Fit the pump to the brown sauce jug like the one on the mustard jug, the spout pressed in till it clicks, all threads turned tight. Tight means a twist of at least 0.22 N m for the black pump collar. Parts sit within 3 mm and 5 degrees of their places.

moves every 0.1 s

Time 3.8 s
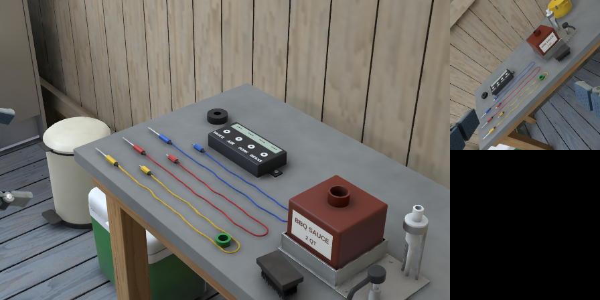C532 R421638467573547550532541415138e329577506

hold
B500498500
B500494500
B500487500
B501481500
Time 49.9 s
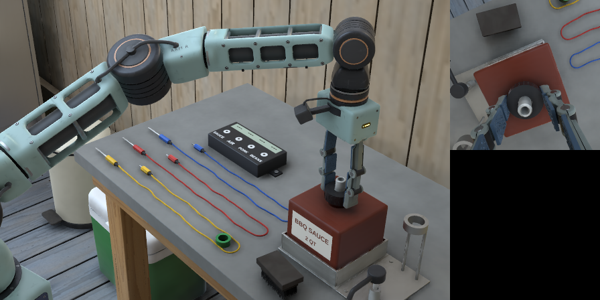C532 R549680507500600500447500585050e462624513

hold
hold
hold
hold
hold
R500499500500488500500
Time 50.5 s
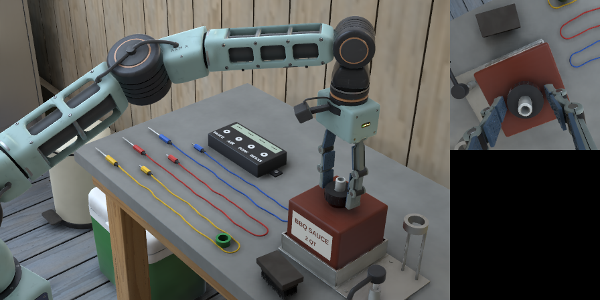C532 R549679507500600500448500585064e462624513

R500497500500475500500
R500495500500465500500
R500495500500457500500
R500496500500454500500
R500496500500454500500
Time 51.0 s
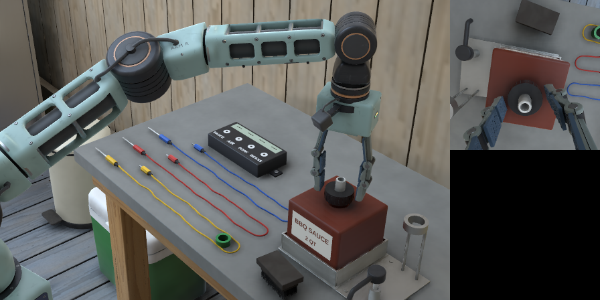C532 R549677507500600500406500534064e462621511

R500496500500453500500
R499495500500453500500
R499493500500453499500
R499491500500452499500
R497488500501452499500
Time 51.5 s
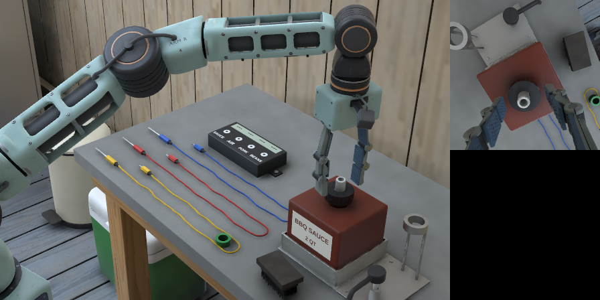C532 R548674507500600500415500448064e461618509

R493486500501453498500
R482487500503451495500
R472491501505450492497
R462498500505449489500
R458506500505451487500
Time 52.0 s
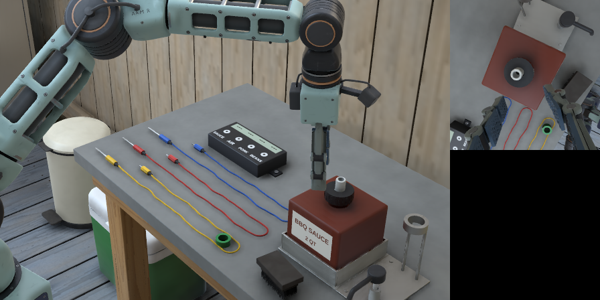C532 R537669507509599510491511401061e444601512

R454512500505450485500
R453516499504449483500
R453521499504453481500
R455525500505460481500
R458529500507472484497
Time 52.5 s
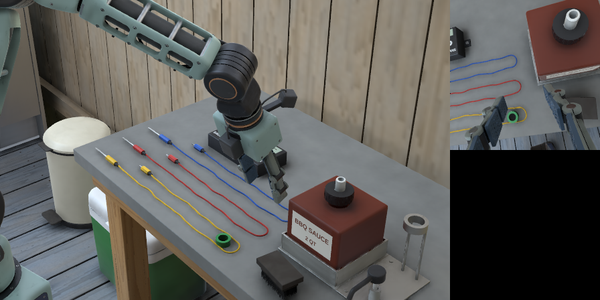C532 R513678508523591534573506432061e417577494

R461533499509484487500
R464536500511491490500
R465537500512492491500
R471532500510493492500
R479523500507494494500e520509512
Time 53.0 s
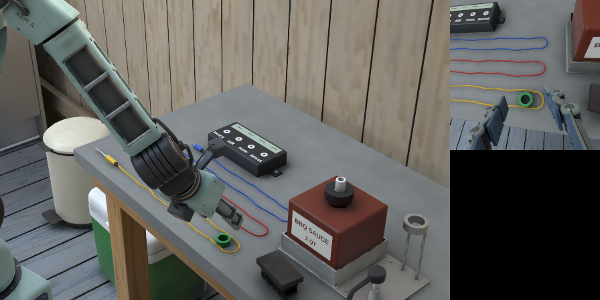C532 R493696508532577556586501450058e418574483

R488514500504496496500
hold
hold
hold
R506506505500500500493
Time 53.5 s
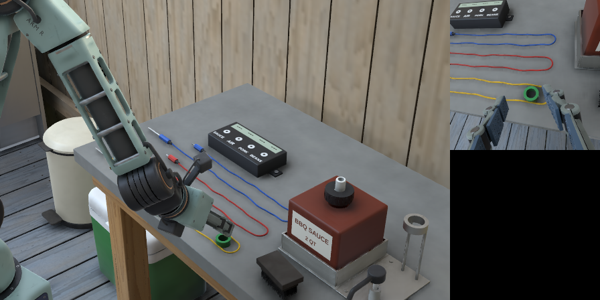C532 R490700508532573560588500453058e422576486

R511513509500500500486
R512519511
R510520510500500500494
R507518507
R504514504
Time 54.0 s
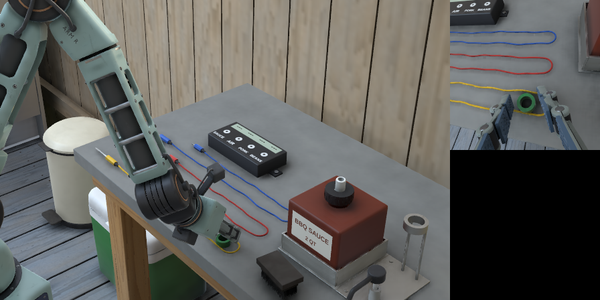C532 R496709512532574560588500453041e432583495

R501508502
hold
hold
R500500500500500500483
hold
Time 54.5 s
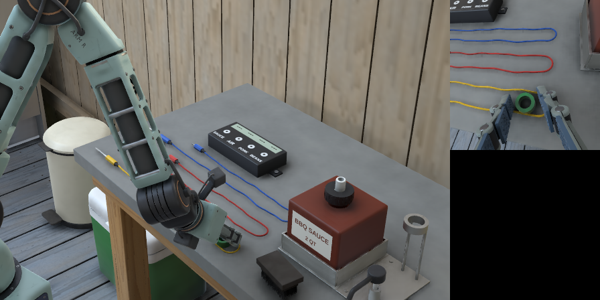C532 R496711513532573560588500453041e434585497

hold
hold
hold
hold
R500500500500500500493
hold
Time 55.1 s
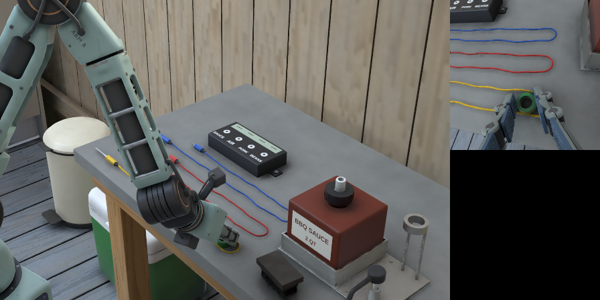C532 R496711513532574560588500453029e434585497

hold
R500500500500500500504
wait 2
R500486500
R500471500
R502458498500501500500
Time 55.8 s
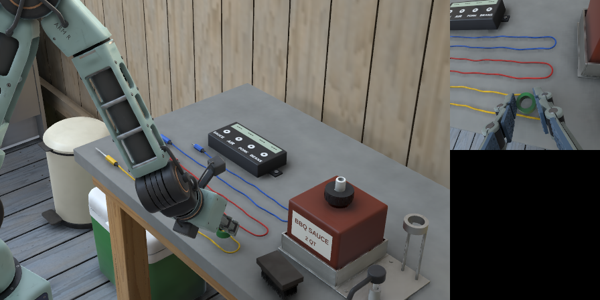C532 R496703513532574559588500452029e429581493

R506453498500503500500
R510450497500504500500
R513452496500505500500
R517452496500507501500
R520455495500509501500
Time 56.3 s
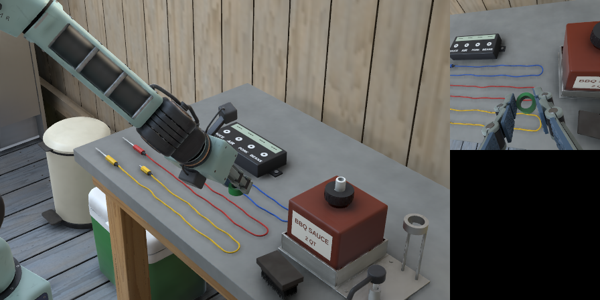C532 R502679511537574556584500445029e408571473

R528462492500510500500
R537470489500510499500
R544483488500510500500
R549494487501510500500
R551500487501509499500e535514538
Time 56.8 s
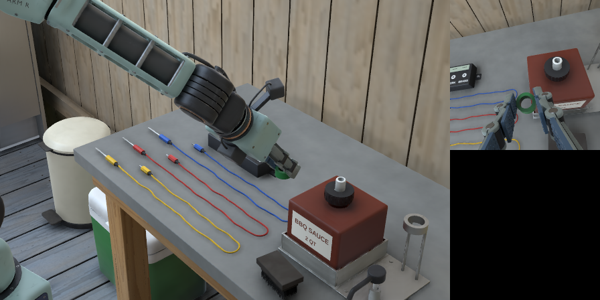C532 R525665505547574548571501430029e412572478

R549502487500509499500
R539502489500508499500
R528501492500506499500
R514500496
hold
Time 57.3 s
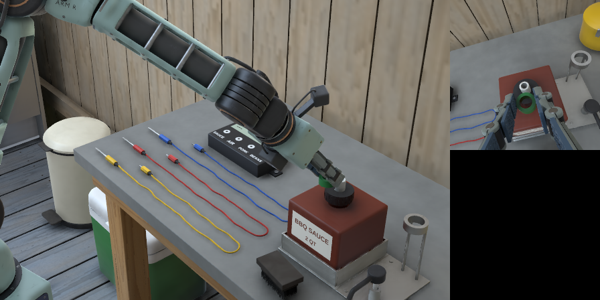C532 R541666500552574543564500423029e426579489

R500500500
hold
R501500501
R508500507
R516500512
